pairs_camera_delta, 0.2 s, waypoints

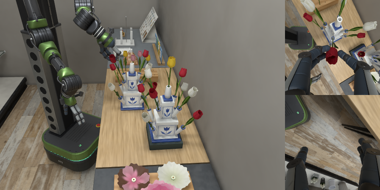R -375 119 1203, 6 87 49, 76 28 -59, 126, tips 0 -75 146, 12 74 147, -12 74 147. L -151 -194 1145, 22 57 79, 87 24 -42, 23, tips 0 22 145, 12 -15 146, -12 -22 146. Base. Camera 873, 2 -82 -57

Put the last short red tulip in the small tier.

R: position x=+0 y=+0 z=+0 index index_x=+0 index_y=+0 index_z=+0 middle middle_x=+0 middle_y=+0 middle_z=+0 | L: position x=+3 y=+6 z=+9 grip=-3 thumb thumb_x=+0 thumb_y=-1 thumb_z=+0 index index_x=+0 index_y=+1 index_z=+0 middle middle_x=+0 middle_y=+2 middle_z=+0 | base forward=+0 left=+0 turn_left=+0.0
